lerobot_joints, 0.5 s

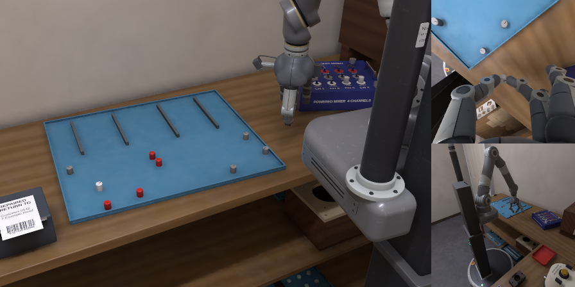R joints -27 22 -21 135 9 27 21, 438 43 903, 4 -2 -100, 82 -57 4, 10, tips 0 -18 175, 30 95 176, 0 16 177, -30 96 176. Torso joints 787. Base. Camera -567 600 1549, 79 -28 -55, -33 -94 0
{"j1.pos": -26.8, "j2.pos": 21.9, "j3.pos": -20.8, "j4.pos": 135.0, "j5.pos": 8.8, "j6.pos": 26.9, "j7.pos": 21.4, "grip.pos": 7, "thumb_x.pos": 0.0, "thumb_y.pos": -17.6, "thumb_z.pos": 175.3, "index_x.pos": 30.3, "index_y.pos": 95.1, "index_z.pos": 176.5, "middle_x.pos": 0.0, "middle_y.pos": 15.8, "middle_z.pos": 177.3, "ring_x.pos": -30.3, "ring_y.pos": 95.7, "ring_z.pos": 176.2, "t1.pos": 787.4, "forward.pos": 0.0, "left.pos": 0.0, "turn_left.pos": 0.0}

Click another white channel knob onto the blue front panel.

{"j1.pos": -9.2, "j2.pos": 29.0, "j3.pos": -20.3, "j4.pos": 119.7, "j5.pos": 7.0, "j6.pos": 36.3, "j7.pos": 5.0, "grip.pos": 0, "thumb_x.pos": 0.0, "thumb_y.pos": -7.1, "thumb_z.pos": 171.4, "index_x.pos": 30.3, "index_y.pos": 95.0, "index_z.pos": 176.5, "middle_x.pos": 0.0, "middle_y.pos": -0.2, "middle_z.pos": 170.7, "ring_x.pos": -30.3, "ring_y.pos": 95.6, "ring_z.pos": 176.2, "t1.pos": 787.4, "forward.pos": 0.0, "left.pos": 0.0, "turn_left.pos": 0.0}
